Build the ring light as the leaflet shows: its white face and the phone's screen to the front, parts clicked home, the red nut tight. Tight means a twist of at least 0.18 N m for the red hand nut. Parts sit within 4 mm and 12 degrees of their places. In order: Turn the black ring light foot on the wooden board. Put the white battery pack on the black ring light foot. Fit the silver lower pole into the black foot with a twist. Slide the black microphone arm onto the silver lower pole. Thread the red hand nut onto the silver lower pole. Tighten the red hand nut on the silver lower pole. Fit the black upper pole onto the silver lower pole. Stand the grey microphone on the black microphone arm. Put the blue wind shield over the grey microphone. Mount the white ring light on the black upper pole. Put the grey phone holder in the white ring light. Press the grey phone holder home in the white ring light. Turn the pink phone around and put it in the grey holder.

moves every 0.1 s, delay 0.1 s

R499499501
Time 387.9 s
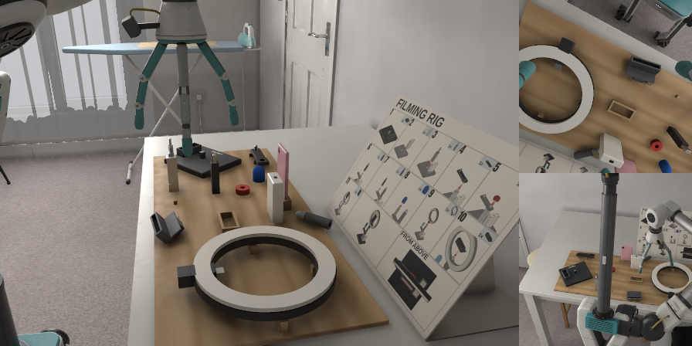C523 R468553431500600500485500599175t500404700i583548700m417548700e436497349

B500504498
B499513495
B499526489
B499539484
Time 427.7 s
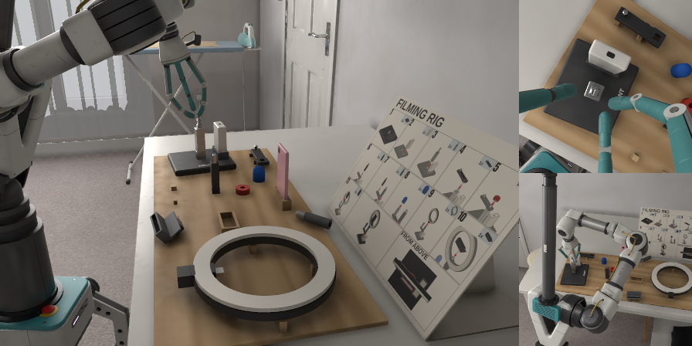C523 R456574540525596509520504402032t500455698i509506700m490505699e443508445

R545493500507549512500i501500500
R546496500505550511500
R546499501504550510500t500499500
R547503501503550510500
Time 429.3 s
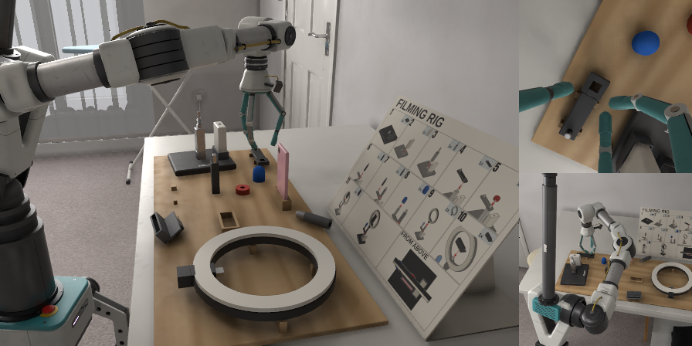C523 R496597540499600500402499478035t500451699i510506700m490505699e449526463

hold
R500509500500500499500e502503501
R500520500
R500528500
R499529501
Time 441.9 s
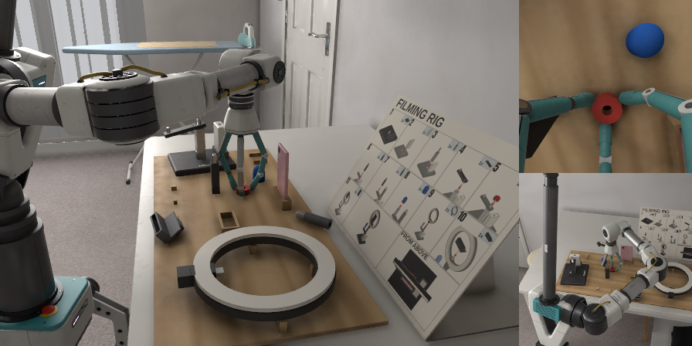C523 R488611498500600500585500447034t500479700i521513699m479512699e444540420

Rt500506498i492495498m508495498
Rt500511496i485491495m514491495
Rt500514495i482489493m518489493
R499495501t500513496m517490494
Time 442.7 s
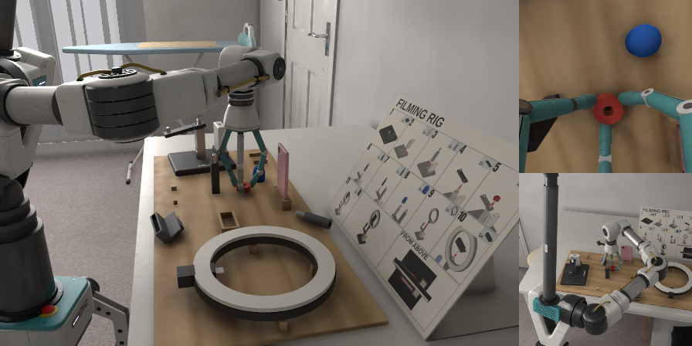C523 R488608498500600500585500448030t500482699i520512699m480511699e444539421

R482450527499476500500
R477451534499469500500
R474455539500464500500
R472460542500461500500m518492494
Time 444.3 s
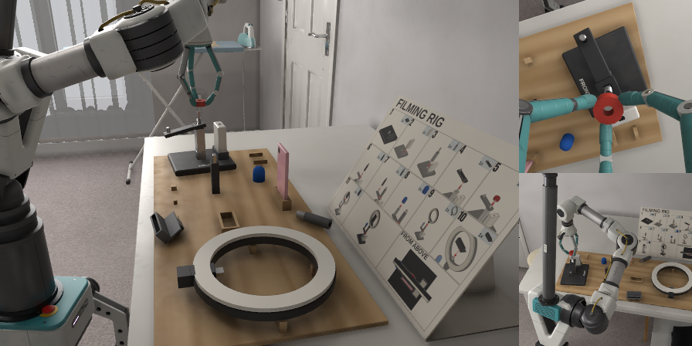C523 R457569545500600500554500584030t500482699i520512699m481512699e448519460

hold
R499499501500500500500
hold
hold
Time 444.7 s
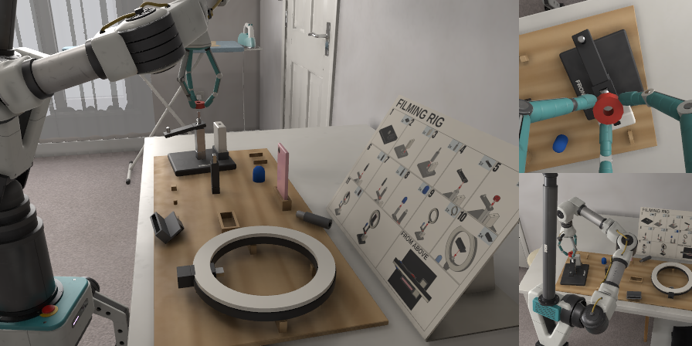C523 R457570546500600501552499586030t500482699i520512699m481512699e448519460

R499502500
R498504499499500499500
R498505498
R499504499m519493494
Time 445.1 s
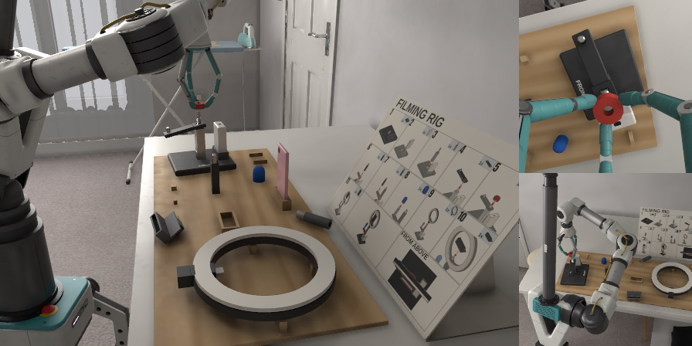C523 R457570546500600500552500586030t500482699i520512699m481512699e448520460

R499504500500500500500
R499505501
R499506501
R499506501
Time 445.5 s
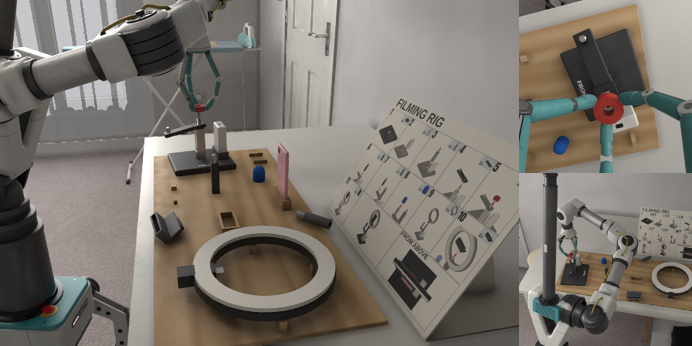C523 R457572545501600500552500586030t500482698i520512699m481512699e448521459

R499506501
R499505501
R499503501
hold
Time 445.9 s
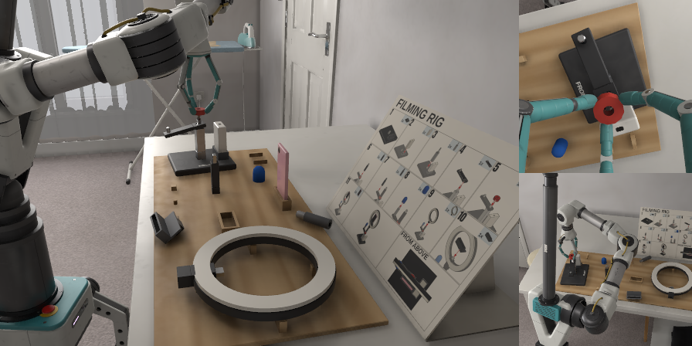C523 R457574545501600500552500586030t500482698i520512699m481513699e449522459

R499500501
hold
Rt500510498m518491494
hold
R499503501
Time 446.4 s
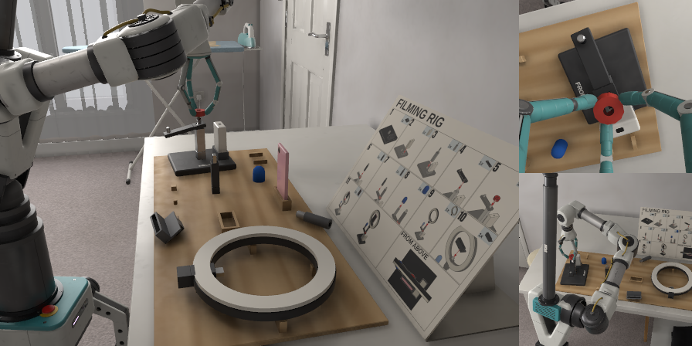C523 R457575545501600500552500586030t500482699i520512699m481512699e449522459

R499509501i480492493
R499514501
R499514501
R499510501500513500500
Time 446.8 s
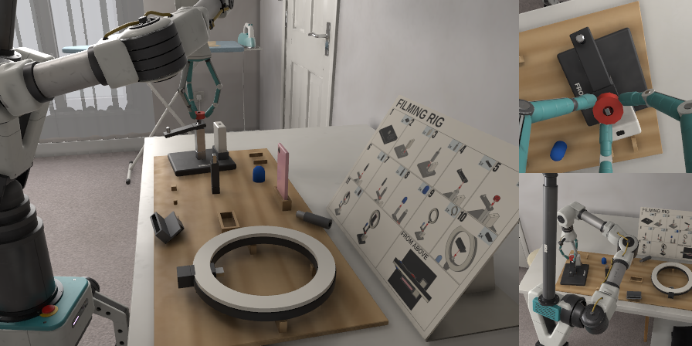C523 R457578545500600500552500586030t500482699i519513699m481512699e449524459

R498506501500536500500
R498502502500557500500
R498500503500570500500
R499500503500574500500e497489501
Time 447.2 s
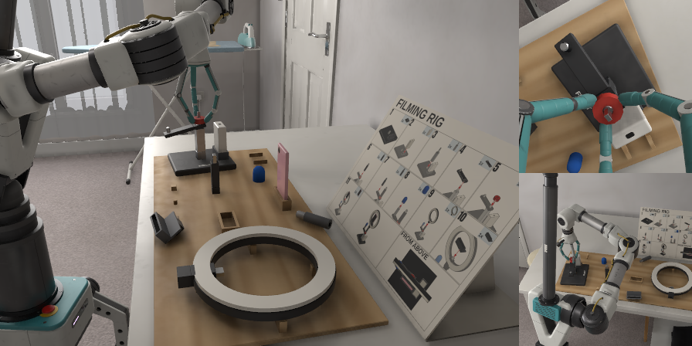C523 R456580545500600500575500566030t500482699i519512699m481512699e449524458

R499500503500576500500i481491494m519493494
R500500503500576500500
R500500503500576500500
R501500503500576500500
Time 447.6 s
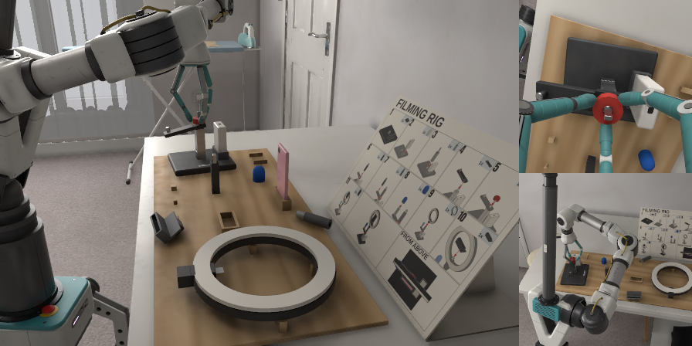C523 R456580546500600499599500486030t500482699i520512699m481512699e448520459

R501500502500576500500e496487499
R501500502500576500500
R501500501500576500500
R502500501500576500500
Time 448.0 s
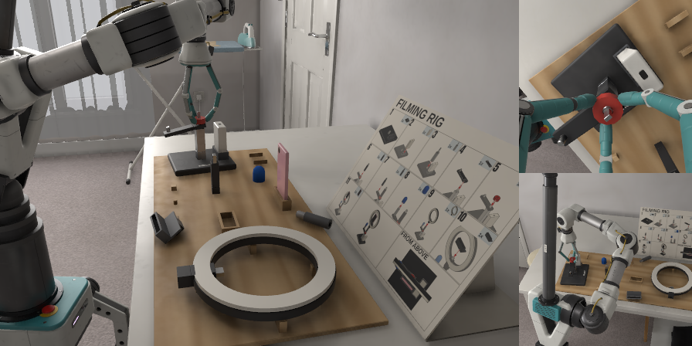C523 R456580546499600500554500416030t500481699i520512699m481512699e447516459

R502500501500577500500
R501500500500577500500
R501500500500576500500e493483498
R501500500500576500500
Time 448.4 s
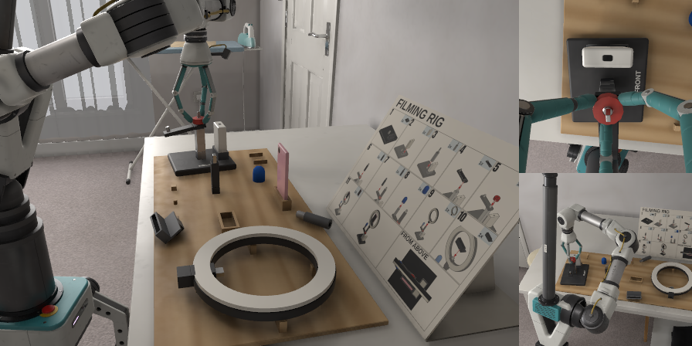C523 R457580547499600501470500405030t500482699i520512699m481512699e445512458

R500500499499576500500
R500500499500576501500
R500500499500576500500
R499500499500576500500
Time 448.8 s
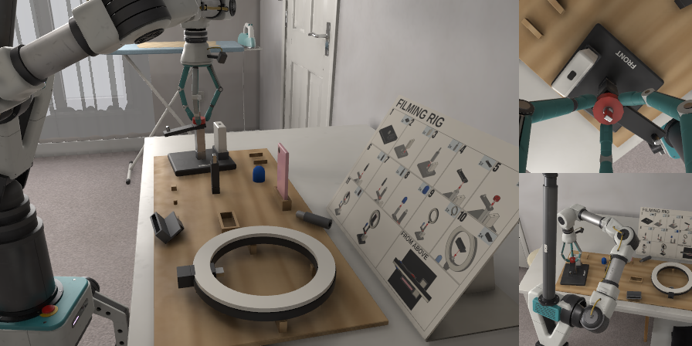C523 R457581546500600501408500462030t500482699i520512699m481512699e442505458

R498500499500576500500e489480502
R498500499500576500500i480493494
R498500499500576500500
R497500500500576501500
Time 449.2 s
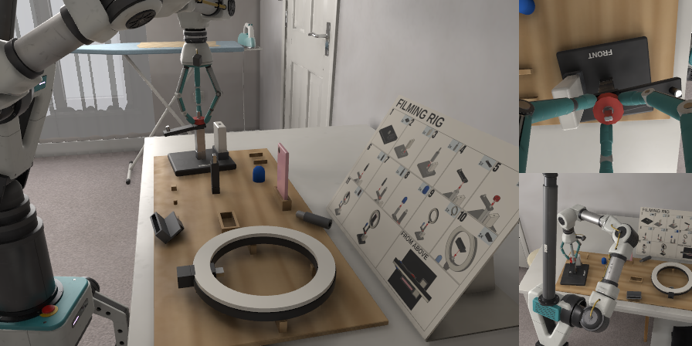C523 R458581546501600501411500546030t500482699i520512699m481512699e439498458

R497500500500576501500
R498500501500563500500e487482507
R498500501500540500500
hold
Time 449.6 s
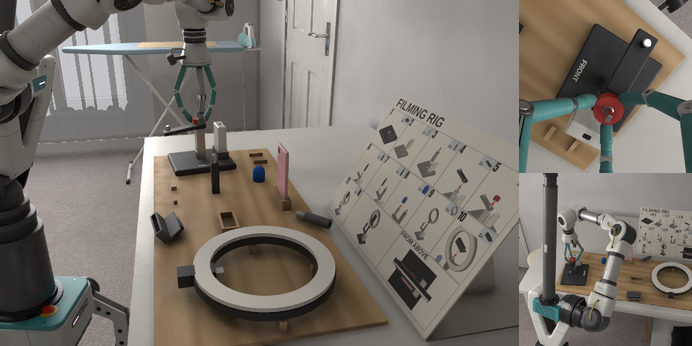C523 R457581545501600500475500597030t500482699i520512699m481512699e434491460

R499500501500506500500
hold
hold
R499500503500499500500t500508498i485494496m514494496
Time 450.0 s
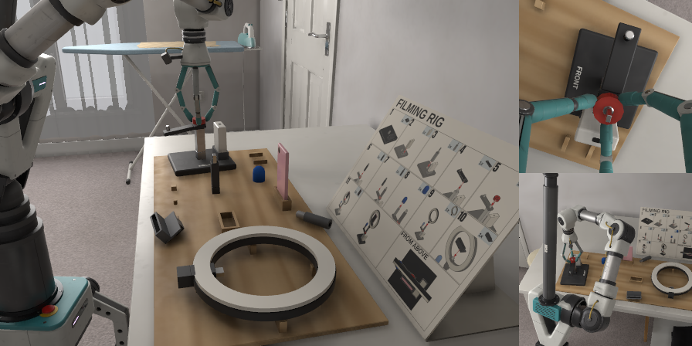C523 R457581545501600500491500600030t500482699i520512699m481512699e432490460

R499500504500498500500t500503500i495498499m505498499
R499500504500496500500t500499500i501500500m499500500
R499500503500491500500i501501500m499501500
R499500503500475500500t500499499i501502500m499502500
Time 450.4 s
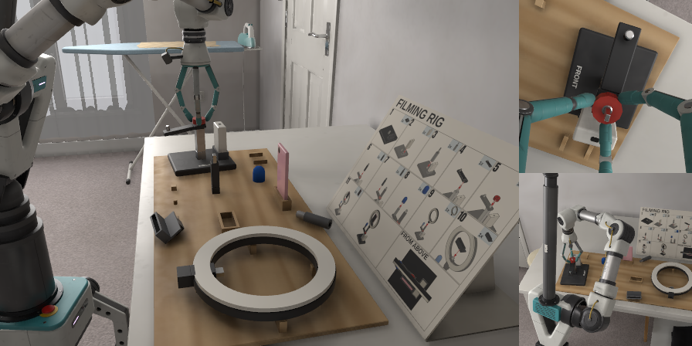C523 R457581545501600500489500599033t500479700i521512699m479512699e433490461

R499499502500456500500t500499500i502502500m498502500
R499499501500440500500t500494500i505503500m495503500
R500499501500431500500t500492499
R499499501500428500500t500493499i502500500m498500500e514522495
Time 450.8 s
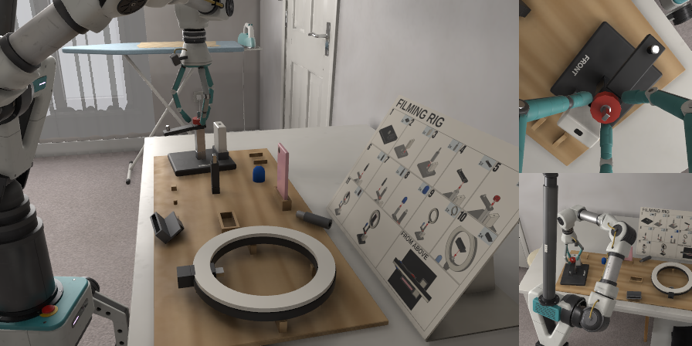C523 R457581546500600501443500582043t500474700i525515699m476515699e436494460

R499499501500426500500t500498500
R499499501500426499500
R499499501500425499500
R499500500500425500500
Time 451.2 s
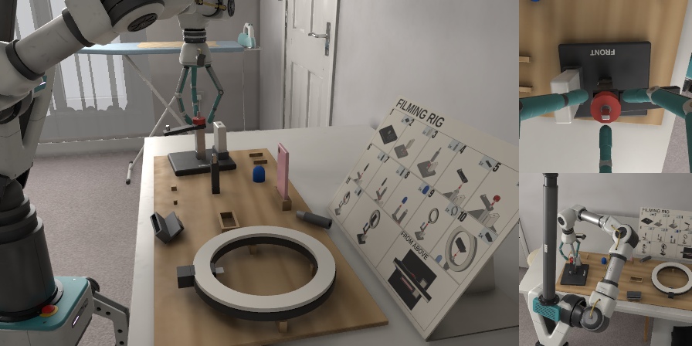C523 R457581546500600501401500512047t500470699i526515699m475515699e440501458

R499500501500425500500
R499499501500426500500e509519500
R499499501500426500500
R499499501500426500500
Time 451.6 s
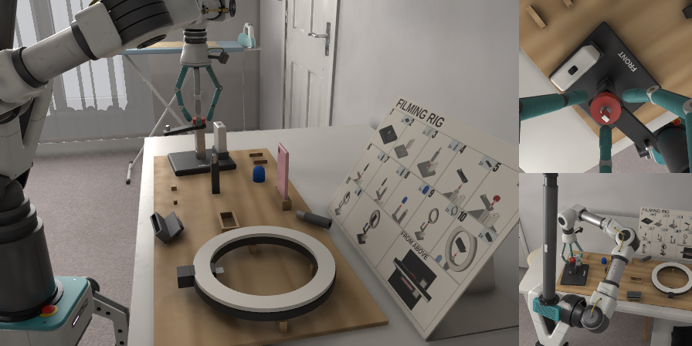C523 R457581546499600501426500433046t500470699i526515699m475515699e444508457

R499500501500425500500
R500500501500425500500
R499499501500425499500
R498499501500426500500e505514501
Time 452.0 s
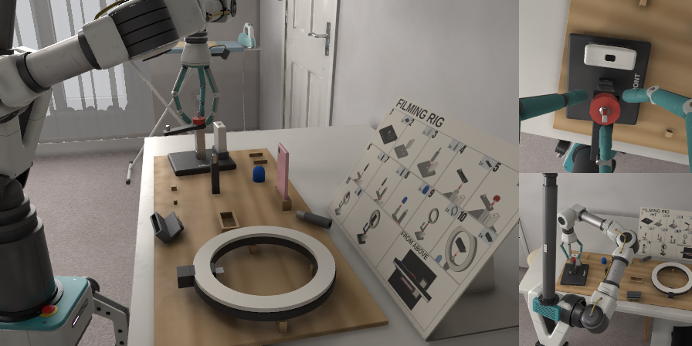C523 R457581546499600500502500400046t500470699i526515699m475515699e446514458

R499499501500426500500
R499499501500425500500
R499499501500425500500
R499499501500425500500
